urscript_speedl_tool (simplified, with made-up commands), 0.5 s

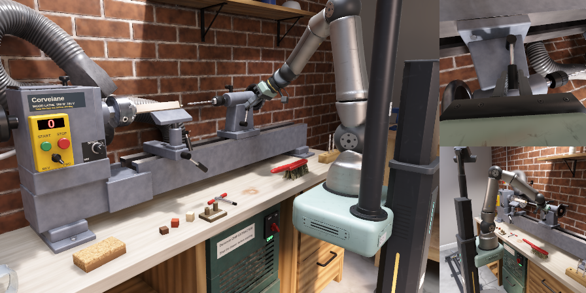R 122 141 1368, -72 63 29, -53 -22 -82, 19. Base. Camera 451, 0 23 97, 100 1 0

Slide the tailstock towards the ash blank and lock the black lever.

speedl(in_tool([-0.001, 0.060, 0.017, 0.46, 0.15, -0.50]), a=5)
rq_move(255)
set_base([0.000, 0.000, 0.000])
